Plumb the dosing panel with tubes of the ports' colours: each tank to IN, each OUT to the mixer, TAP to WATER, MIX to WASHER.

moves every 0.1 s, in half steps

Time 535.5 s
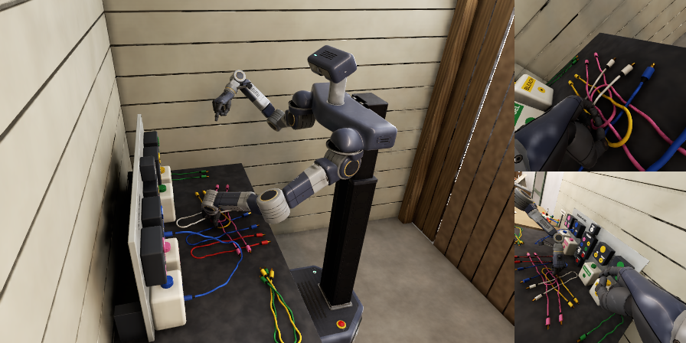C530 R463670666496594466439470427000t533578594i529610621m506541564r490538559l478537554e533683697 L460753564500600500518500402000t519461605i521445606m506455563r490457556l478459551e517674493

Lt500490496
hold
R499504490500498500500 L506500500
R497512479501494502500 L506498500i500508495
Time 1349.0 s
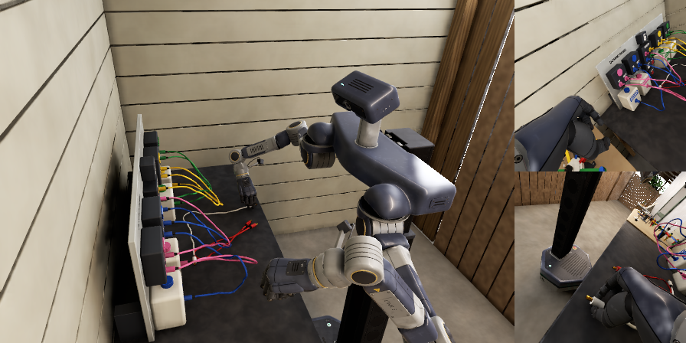C530 R500748597509600503531500405003t515533624i516558626m506544568r490540560l479540555e550664616 L513657389483596522595522479012t515472624i516434625m506456575r490460566l479461559e595673369

R505492551500524500500m500500497r500500497l500501498e515496503
R505496559500526500500e517496501
R506498563501528502500m500500497r500501497l500501498e513500502
R506500563501530502500
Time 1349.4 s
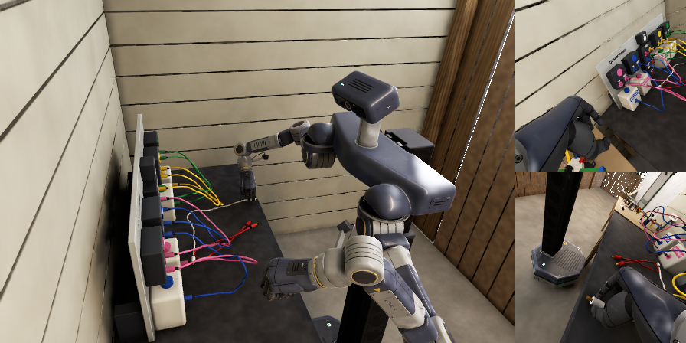C530 R501747610509600501511500401003t515533624i516558626m506544565r490541558l478541553e554664616 L514657389483596522595522479012t515472624i516434625m506456575r490460566l479461559e595673369

R506498563500530500500m500501497l500501498
R507498560500530500500
R508496562501530502500i502485495r499501499
R509496563501532502500e503502500
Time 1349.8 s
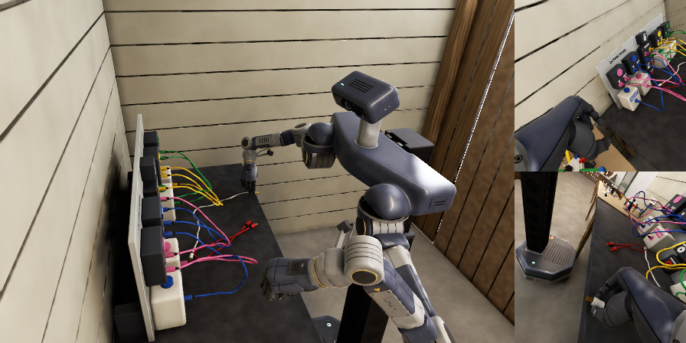C530 R502747622508600499491500400004t515533624i516558626m506545563r490541556l478542551e556666616 L513657389483596522595522479012t515472624i516434625m506456575r490460566l479461559e595673369

R512496563502534499500
R514494562502536499500
R518496558500536500500
R521496558501536502500
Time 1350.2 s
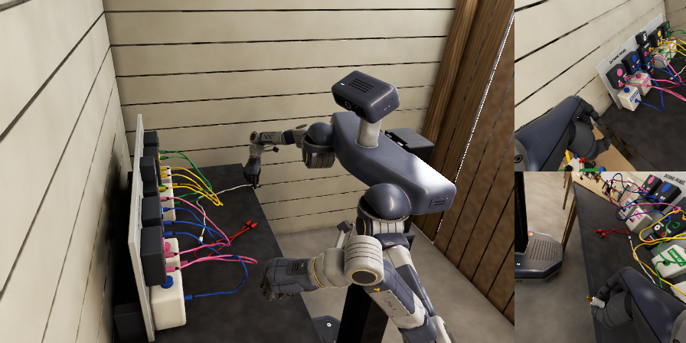C530 R505746637508600497461500408004t514533624i516558626m506545563r490542556l478542551e557667616 L513657389483596522595522479012t515472624i516434625m506456575r490460566l479461559e595673369

R520496554501536502500
R519498547500536500500t504515495r500501500
R511498538500536500500e510500499
R502498530501538502500e520496502
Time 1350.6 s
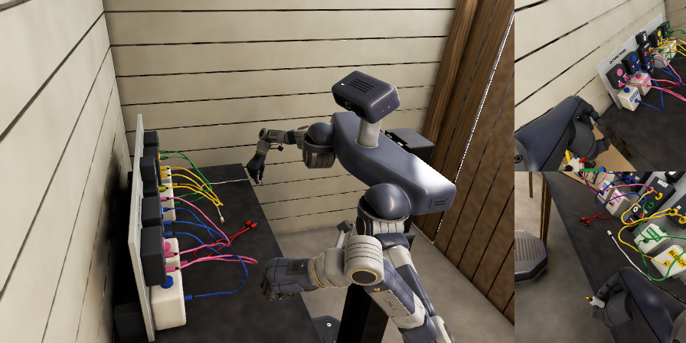C530 R508746647507600495437500422004t515533624i516558626m506545563r490542556l478542551e558669616 L513657389483596522595522479012t515472624i516434625m506456575r490460566l479461559e595673369

R495498522501538502500
R490498516500536500500
R484500511500536500500
R478500508501538502500
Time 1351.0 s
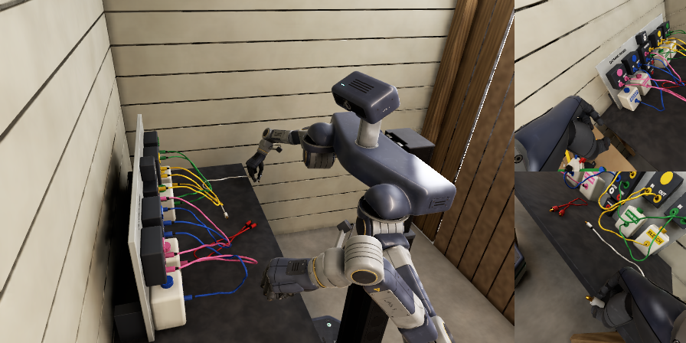C530 R504746650505600493418500443004t515533624i516558626m506545563r490543556l478542551e563669616 L513657389483596522595522479012t515472624i516434625m506456575r490460566l479461559e595673369

R474500504501538502500
R474500501500536500500e521492500
R477500498500528500500e513480502
R484500500501520502500e507474505
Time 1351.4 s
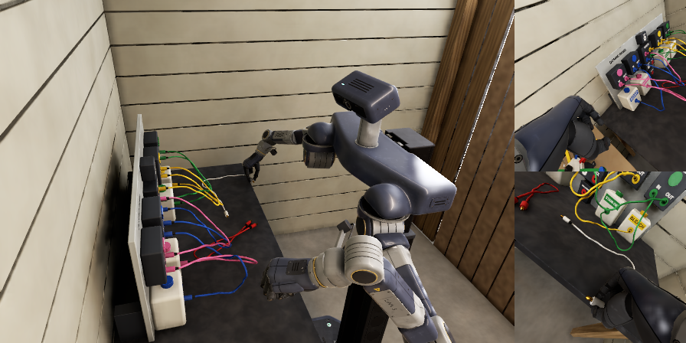C530 R499746651504600492407500464004t515533624i516558626m506545563r490543556l478542551e568667616 L514657389483596522595522479012t515472624i516434625m506456575r490460566l479461559e595673369

R492500499501512502500e505484503
hold
hold
hold
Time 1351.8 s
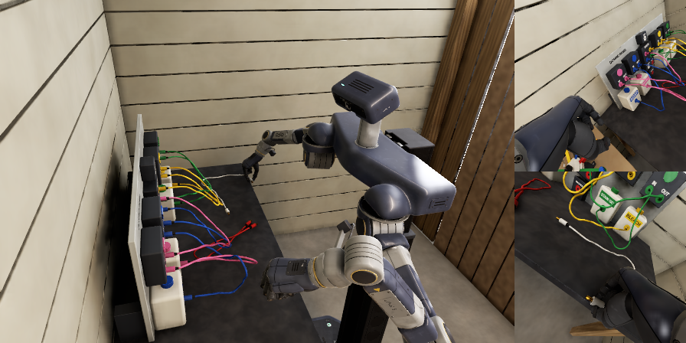C530 R498746651503600492405500468004t515533624i516558626m506545563r490543556l478542551e568665616 L513657389483596522595522479012t515472624i516434625m506456575r490460566l479461559e595673369

hold
hold
R503498497
hold
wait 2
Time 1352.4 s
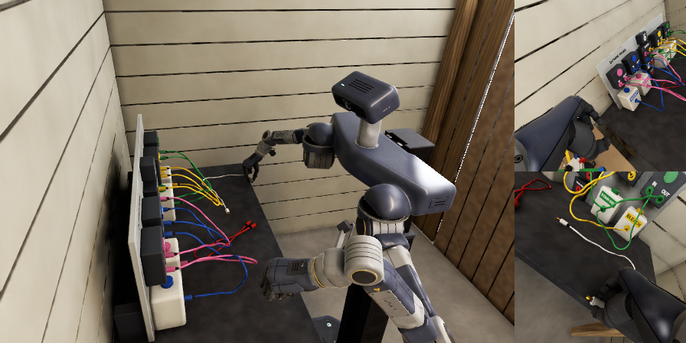C530 R498746650503600492405500468004t515533624i516558626m506545563r490543556l478542551e569665616 L513657389483596522595522479012t515472624i516434625m506456575r490460566l479461559e595673369

R499498498500506500500e495472504
R499498498500516500500e489446509
R496498498500526500500e492442507
R491500492498530501500e497450503
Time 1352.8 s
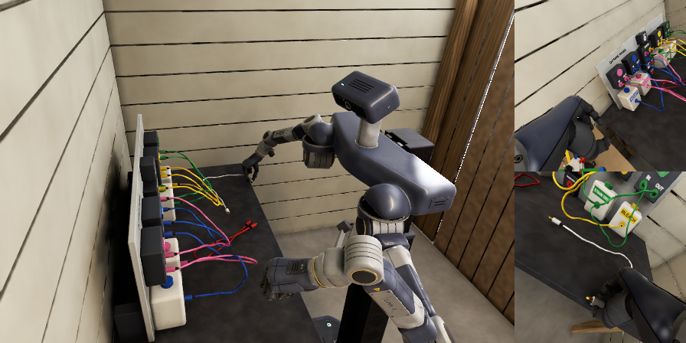C530 R497746650502600492402500478004t515533624i516558626m506545563r490543556l478542551e567656617 L513657389483596522595522479012t515472624i516434625m506456575r490460566l479461559e595673369

R483500477498524501500e501464502
R479500463500514500500e504476499
R481500450500500500500e502480499
R488502439500488500500e497482500
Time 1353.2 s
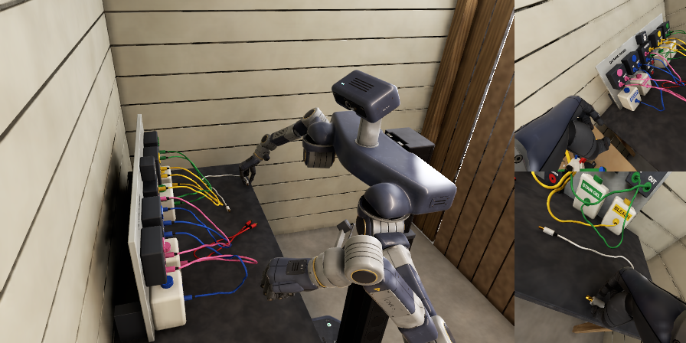C530 R493746644501600491401500490004t515533624i516558626m506545563r490543556l478542551e567650617 L513657389483596522595522479012t515472624i516434625m506456575r490460566l479461559e595673369

R494502437500484500500e502484499
R497500442501484502500e500486500
R501500449500484500500
R499498456500486500500
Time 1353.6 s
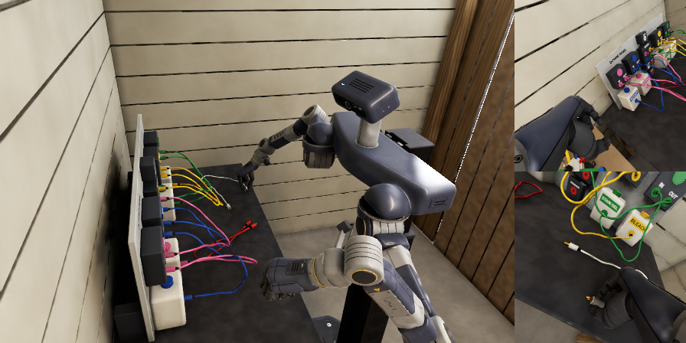C530 R492747630502600492403500477004t515533624i516558626m506545563r490543556l478542551e567647617 L513657389483596522595522479012t515472624i516434625m506456575r490460566l479461559e595673369

R499498459498488501500
R500500460498488501500
R502500462500488500500
R500500463500488500500
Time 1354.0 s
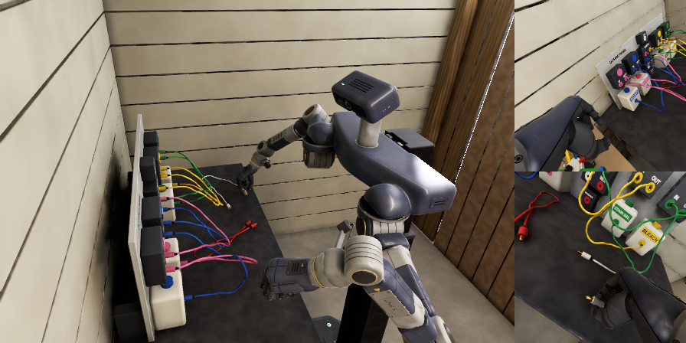C530 R491747621503600492405500468004t516533624i516558626m506545563r490543556l478542551e568646617 L513657389483596522595522479012t515472624i516434625m506456575r490460566l479461559e595673369

R500498466500488500500
R501500470500490500500
R502500475500492500500
R500502476498492501500
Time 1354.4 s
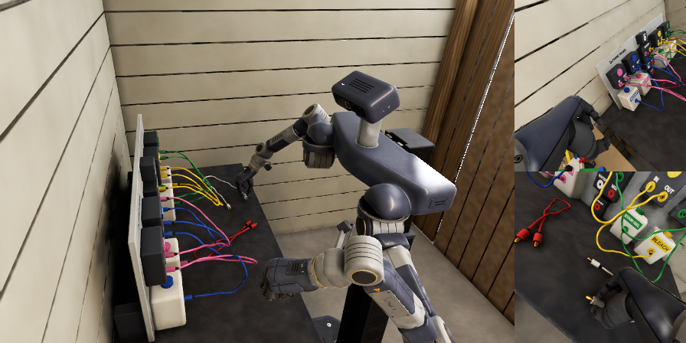C530 R491748615504600492408500461004t516533624i516559626m506545563r490543556l478542551e567646617 L513657389483596522595522479012t515472624i516434625m506456575r490460566l479461559e595673369

R500502476500492500500
R500502476500492500500
R500502476500492500500e503508500
R500502476500492500500e506514500
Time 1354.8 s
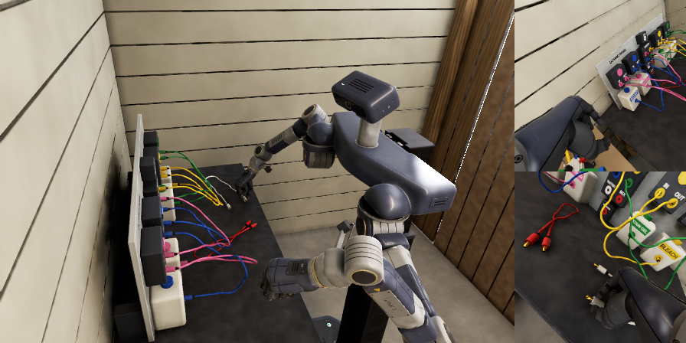C530 R491748609504600492411500455004t516533624i516559626m506545563r490543556l478542551e567647617 L513657389483596522595522479012t515472624i516434625m506456575r490460566l479461559e595673369

R502500477500492500500
R502500477500492500500
R500502476498492501500
R500502476500492500500t503511497i502488496e503514500
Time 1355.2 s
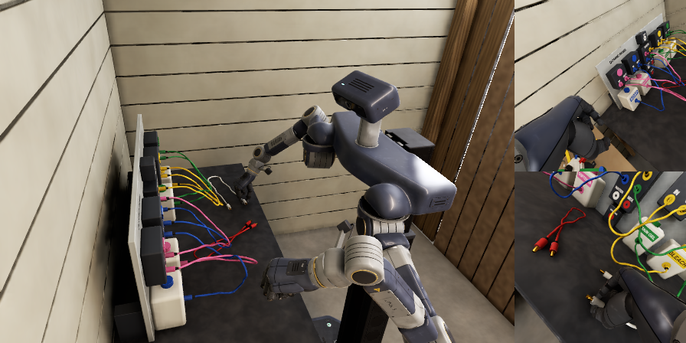C530 R491749605505600492413500450004t516533624i516559626m506545563r490543556l478542551e567648617 L514657389483596522595522479012t515472624i516434625m506456575r490460566l479461559e595673369

R502502480500492500500t501504499i501496499e503510500
R503500485500494500500t500499500i500501500e500502500
R502500490t499498500i500502500e497500500
Rt499497500i499503500e500498500
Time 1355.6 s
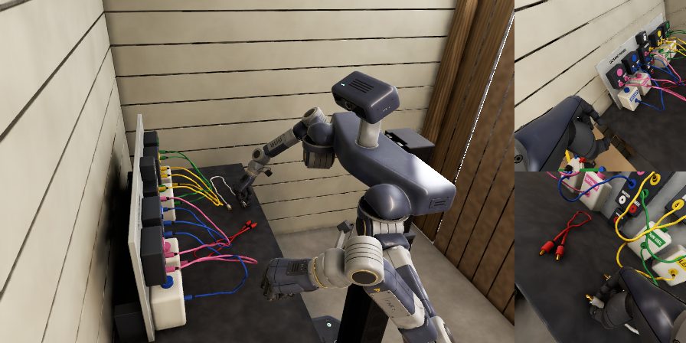C530 R491749601505600493416500446006t517532624i516560627m506545563r490543556l478542551e567650617 L514657389483596522595522479012t515472624i516434625m506456575r490460566l479461559e595674369

Rt499496500i499504500
Rt499493500i499508499m500499505r500499502l501498502
Rt500496500i500506499m500499504r500498506l500499502
Rt500499500m500499508r500500505l501498505
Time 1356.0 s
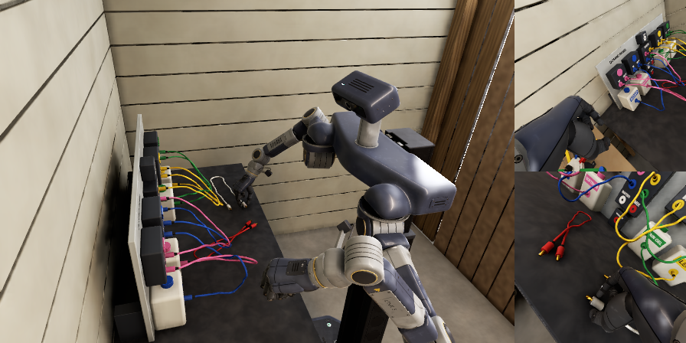C530 R490749600505600493416500446014t515526624i515566626m506544565r490542557l478541552e567650617 L514657389483596522595522479012t515472624i516434625m506456575r490460566l479461559e595673369

Rt500501500r500499503l500500504
Rm500501504r500500502l500499502
Ri500499500m500500502r500500502l500500502
R503496500m500500502r500500502
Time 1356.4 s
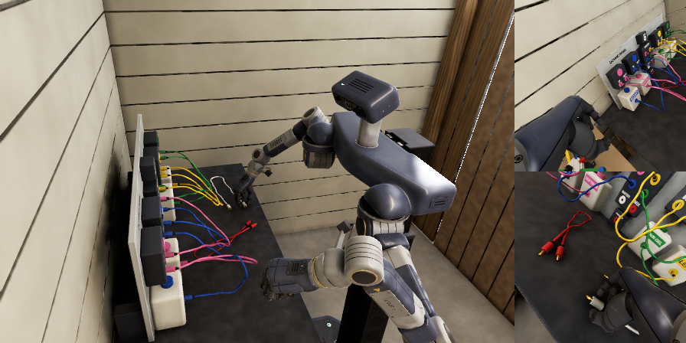C530 R490749601505600493416500446015t515526624i515568626m506544572r490541562l478540556e567650617 L513657389483596522595522479012t515472624i516434625m506456575r490460566l479461559e595673369

R503488500m500500502r500500502
R500478500m500500502r500500502l500500502
R491472502493500498500r500500502
R483474504488502495500e493506501
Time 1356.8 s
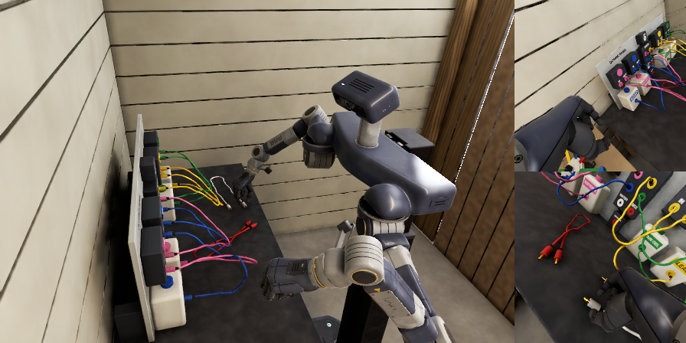C530 R490745601506599491416500446015t515526624i515568626m506543574r490541565l478540559e567648617 L514657389483596522595522479012t515472624i516434625m506456575r490460566l479461559e595673369

R468482509480506488500r500499501l501499501e474530504
R456490514473508484500i500499500e457546502
R451494513470508483500e442550500
R449492512470508483500t500501500i500498500e438554495
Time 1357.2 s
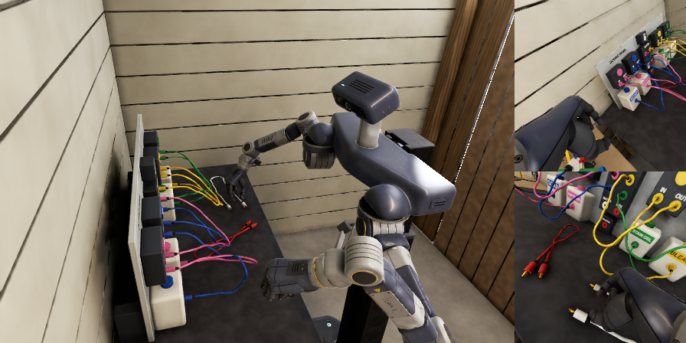C530 R482743602514596475414499450014t515526624i515567626m506543574r490540566l479539560e559656617 L514657389483596522595522479012t515472624i516434625m506456575r490460566l479461559e595673369

R451492513470508483500i500499500e433554489
R455494512470508483500e430556483
R464494510475506487500e436544481
R477498507484504490500e452530483
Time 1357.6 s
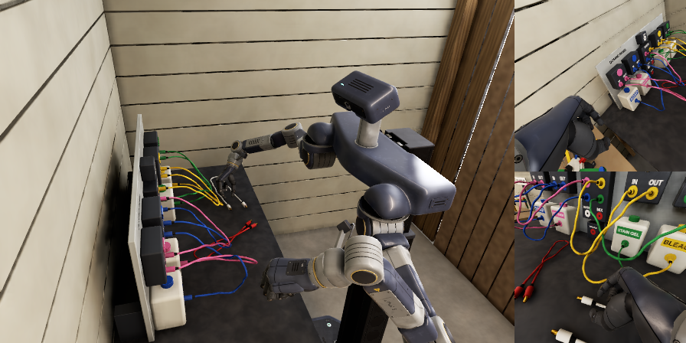C530 R471741604524584451411500455013t516527624i516566626m506543574r490540566l479539560e544667614 L513657389483596522595522479012t515472624i516434625m506456575r490460566l479461559e595673369

R490498503e477516491
R497498500499502498500e495506497
R503498500500500500500e497500500
hold
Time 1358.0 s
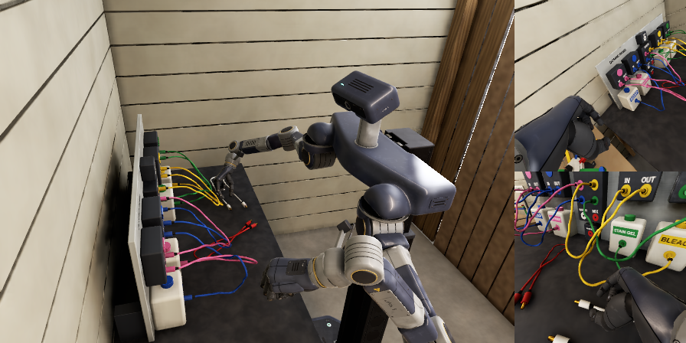C530 R470740604525582448410500457013t516527624i516566626m506543574r490540566l479539560e541669613 L514657389483596522595522479012t515472624i516434625m506456575r490460566l479461559e595673369

hold
R502508493i500498500
R502518487
R505528485500498500500t500506499i500494499m500500499r500500499l500500499e503530492
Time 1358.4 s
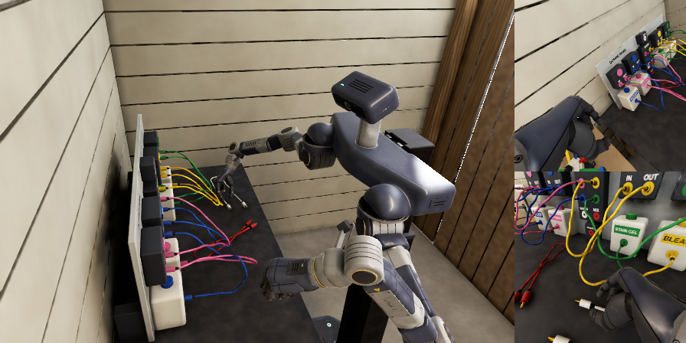C530 R470743603525582448410500456012t516527624i516565626m506543574r490540566l479539560e541670613 L513657389483596522595522479012t515472624i516434625m506456575r490460566l479461559e595673369

R507532484t499501500i499500500m500500501r500500501l500501500e507538489
R505530488r500500501e502532490
R503522495m500500501e499522493
R502514496i500501500e499516493
